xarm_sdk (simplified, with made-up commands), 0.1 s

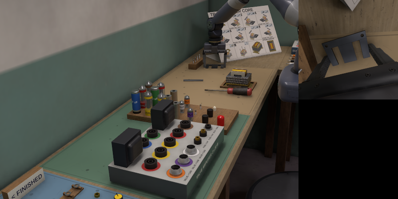R 548 -271 812, 0 0 -100, -97 -24 0, 96. Base. Camera 28 1426 1329, 45 -81 -37, -89 -46 -7
arm.set_servo_cartesian([547.7, -270.6, 812.0, -180.0, -0.1, -75.9])
arm.set_gripper_position(738)
base.move(0.0, 0.0, 0.0)

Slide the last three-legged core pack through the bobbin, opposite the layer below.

arm.set_servo_cartesian([548.1, -270.7, 814.4, -179.8, -0.1, -75.9])
arm.set_gripper_position(664)
base.move(0.0, 0.1, 0.0)
